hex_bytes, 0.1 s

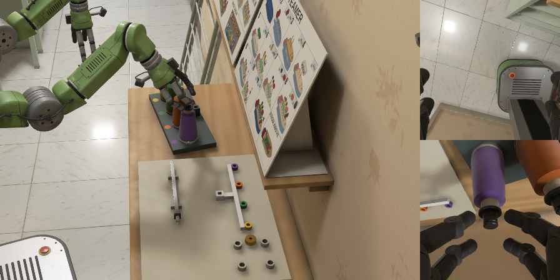R -56 973 1448, 60 80 0, 4 -3 100, 30, tips 18 -23 146, 18 23 146, -18 23 147, -18 -23 146. L -423 1017 1823, 0 100 0, 38 0 -92, 126, tips 18 74 147, 18 -74 147, -18 -74 147, -18 74 147. Base. Camera 1144, 1 61 79, 100 -1 0

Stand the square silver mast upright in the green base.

8497BC7AC7CC8267B2C25800800800800800800800800800800800800800800800800800800000800800800800800800800800800800800800800800800
